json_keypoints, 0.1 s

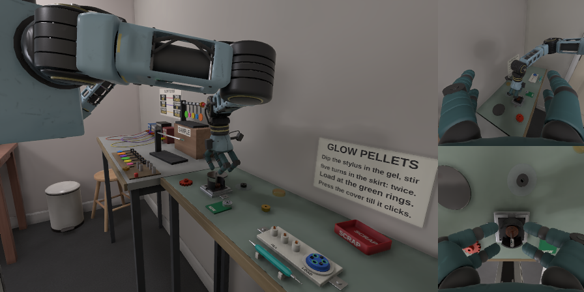R 485 -183 60, 6 -1 -100, -26 -96 0, 33, tips 19 -24 109, 19 25 110, -19 24 109, -19 -24 109. L 443 92 381, 25 -96 -13, -97 -25 -4, 112, tips 19 66 131, 19 -66 131, -19 -66 131, -19 66 131. Base. Camera -57 -646 316, 73 64 -22, 66 -75 2
{"right": {"points": [478.2, -181.2, 180.2, 492.2, -157.4, 60.5, 478.3, -208.1, 60.3], "thumb": [18.6, -24.3, 109.4], "index": [18.6, 24.6, 109.6], "middle": [-18.6, 24.5, 109.3], "ring": [-18.6, -24.4, 108.9]}, "left": {"points": [412.8, 206.9, 396.1, 379.0, 75.4, 378.4, 506.5, 107.9, 383.6], "thumb": [18.6, 66.1, 131.0], "index": [18.6, -66.2, 131.0], "middle": [-18.6, -66.2, 131.0], "ring": [-18.6, 66.2, 131.0]}, "base": [0.0, 0.0, 0.000]}

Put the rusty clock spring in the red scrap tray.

{"right": {"points": [479.2, -184.0, 145.7, 492.6, -160.1, 26.0, 478.7, -211.1, 25.9], "thumb": [18.6, -23.9, 109.3], "index": [18.6, 24.2, 109.4], "middle": [-18.6, 24.6, 109.1], "ring": [-18.6, -24.5, 108.8]}, "left": {"points": [412.8, 207.6, 395.9, 379.0, 76.2, 378.3, 506.5, 108.7, 383.5]}, "base": [0.1, -0.1, 0.000]}
